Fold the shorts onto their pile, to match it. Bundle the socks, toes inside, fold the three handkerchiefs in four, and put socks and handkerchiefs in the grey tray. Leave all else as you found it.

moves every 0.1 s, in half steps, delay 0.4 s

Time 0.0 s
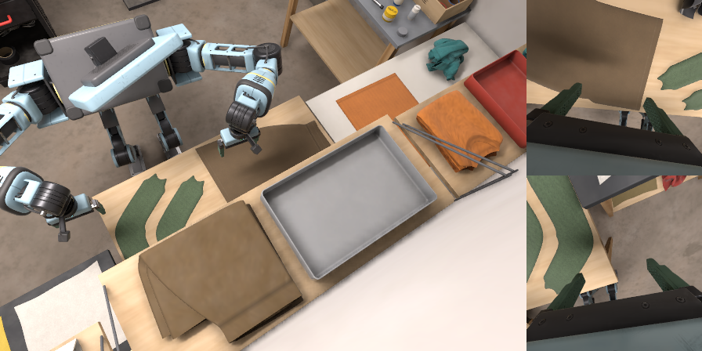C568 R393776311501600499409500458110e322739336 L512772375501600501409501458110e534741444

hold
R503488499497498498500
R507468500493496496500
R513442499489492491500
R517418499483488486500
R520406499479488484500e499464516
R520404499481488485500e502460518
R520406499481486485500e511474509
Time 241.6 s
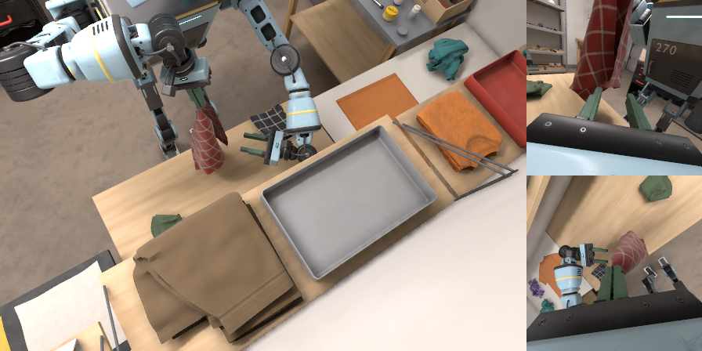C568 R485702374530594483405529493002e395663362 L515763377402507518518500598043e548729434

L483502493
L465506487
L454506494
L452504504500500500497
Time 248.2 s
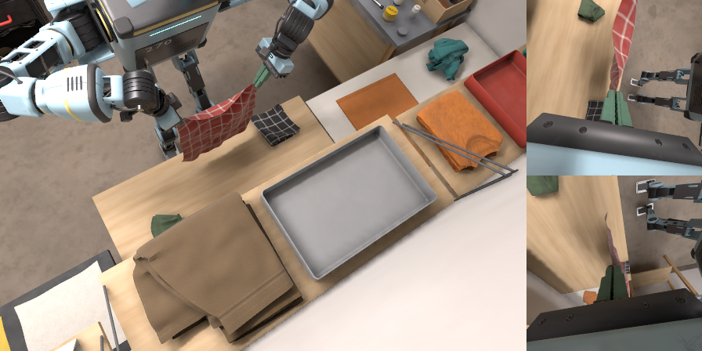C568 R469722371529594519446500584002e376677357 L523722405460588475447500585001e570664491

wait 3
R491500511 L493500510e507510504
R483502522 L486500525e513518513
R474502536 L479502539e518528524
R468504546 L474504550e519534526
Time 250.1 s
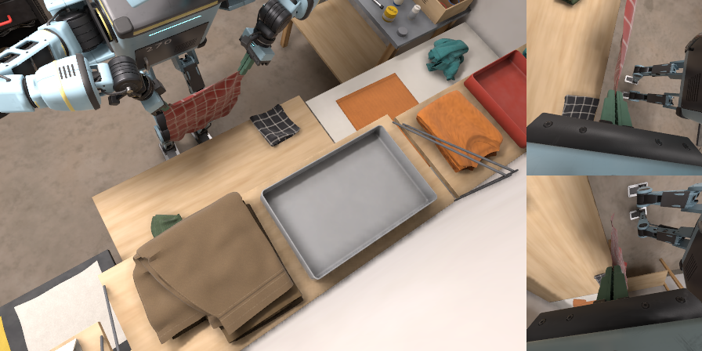C568 R454738391529594519446500584002e364681359 L511738427460588476447499585001e579682502

R509556487 L510556485e505516482
R513554480 L514552478e503514478
R518546469 L520546470e502514475
R522540462 L521540464
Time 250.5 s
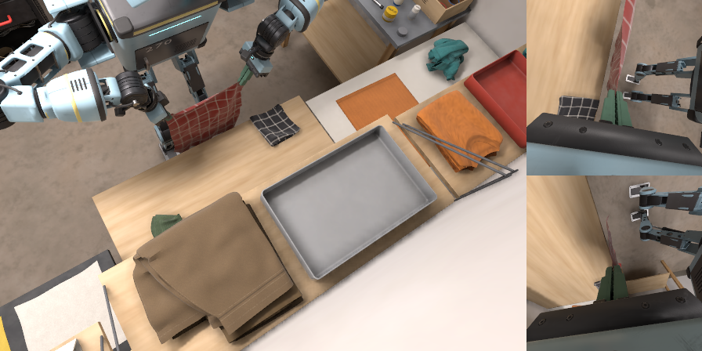C568 R455751390529594519446499584002e366686356 L512751425460588476447499585001e581687498

R525534459 L525534459
R526532457 L528532456
R527530455 L528528456
R530528455 L527526455
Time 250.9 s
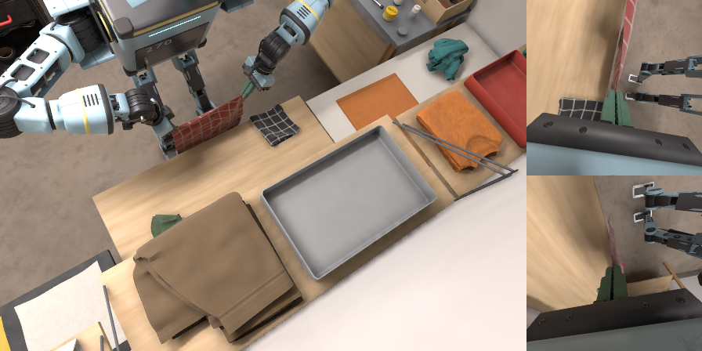C568 R458762384528594519446499584002e370692354 L515762420460588476447499585001e581691493

R530528455e529510493 L528528454
R527528455e530508494 L528528454
R527526455 L528526454
R527528455 L527526455499500502500
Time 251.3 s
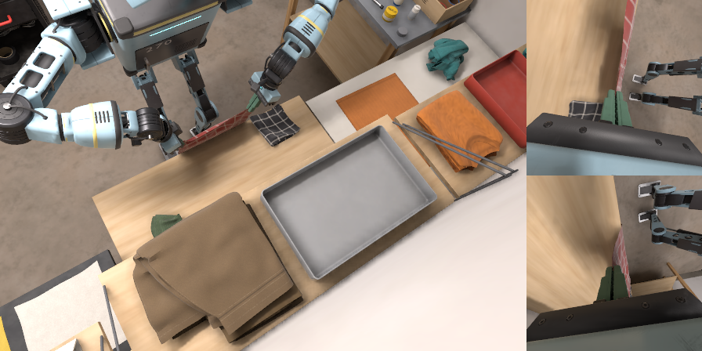C568 R464769374528594519446499584002e375696352 L521769410460589476447499585001e581694487

R528526454 L530526455
R528526454 L530526455e493514471
R529522452 L528522454
R529520452 L529522452
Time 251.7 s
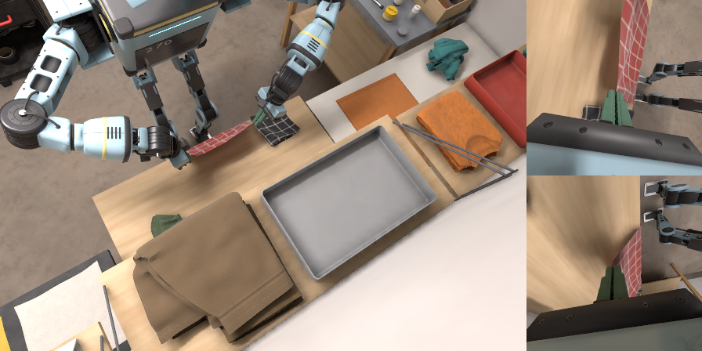C568 R471775365529594519446499584002e381699350 L528775400460588476447499585001e580698479

R531522453 L529522452
R532518451 L532518451
R530516450 L532516451
R530514450e539512502 L530514450
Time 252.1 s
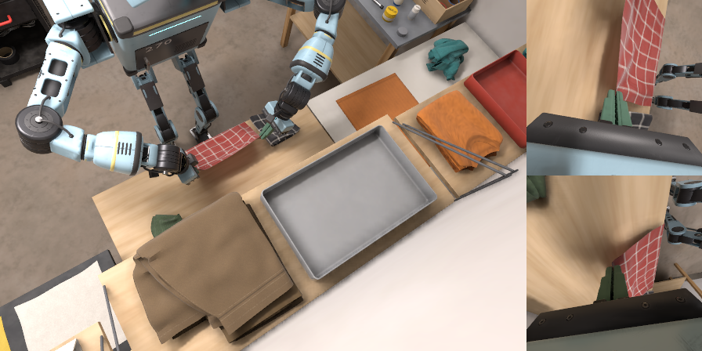C568 R477781354529594519446499584002e388703349 L534781390460588476447499585001e578703472

R532512451 L530512450
R532512451 L530512450
R530512450 L530514450
R531510449 L531510449
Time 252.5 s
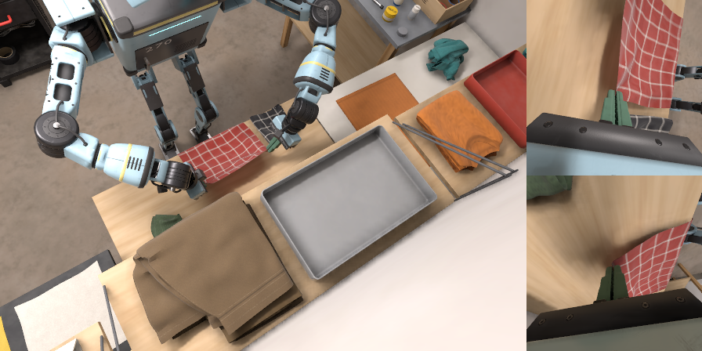C568 R484785343529594519446499584002e396708349 L541785379460588476447499585001e576708465

R531510449 L531508449
R530508450 L530508450
R525504459 L525506461
R519502472 L518504473
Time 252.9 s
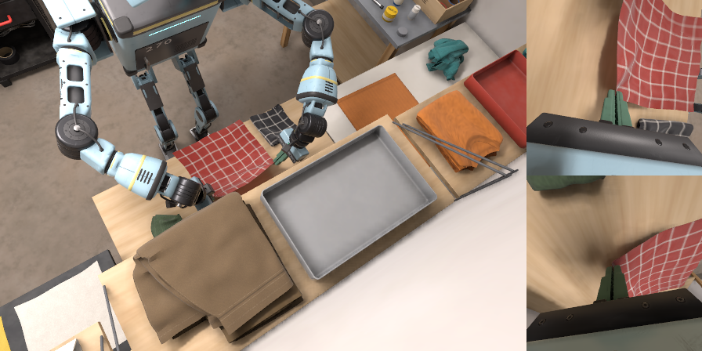C568 R491787332529594519446499584002e406712350 L548787368460588476447499585001e570713456

R509502487 L510500485
hold
R501500498498500499500
hold
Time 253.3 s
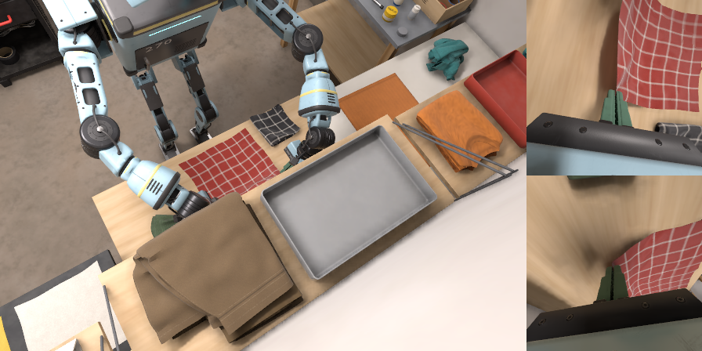C568 R497789323529594519446499584002e418717353 L554789359460588476447499585001e562718445

R500500500
hold
hold
hold
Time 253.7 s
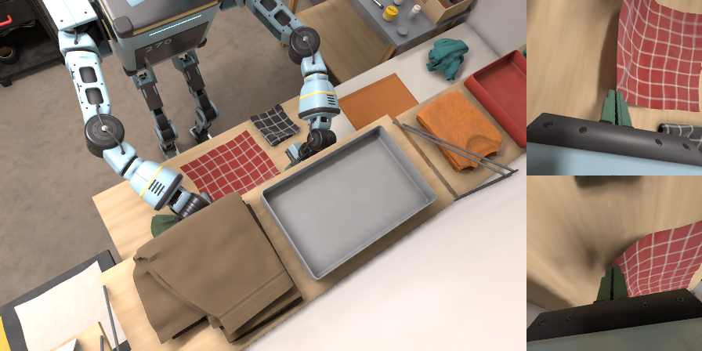C568 R498789322529594518446500584002e420718354 L555789358460588476447500585001e560719443

R496490507497500501500 L496492507497498498500
R489482517494500498500 L489482517495498497500
R481472526492500495500e444460480 L480470530494500494500
R475468534492500495500 L474466540492500490500
R472468539489500495500 L472468544489500491500
R472476544489500495500 L469476547491500492500
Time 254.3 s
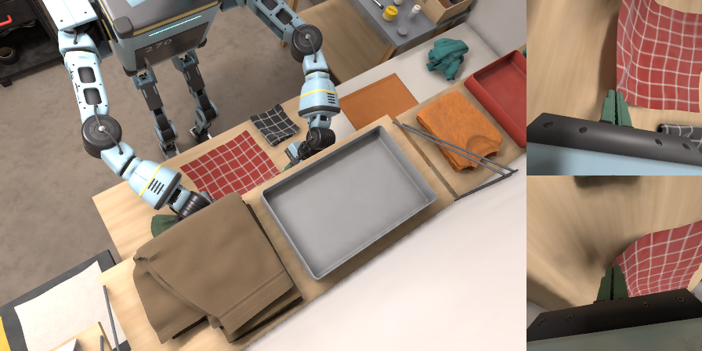C568 R497788322529594517446501584002e419717353 L554788358462589474446502584001e562718445

R472486544489500495500 L467488550492500490500
R469496544487500494500 L467496550490500489500
R468500546487500494500 L465500549488500490500e515462536
R469498547487500494500 L465500549488500490500
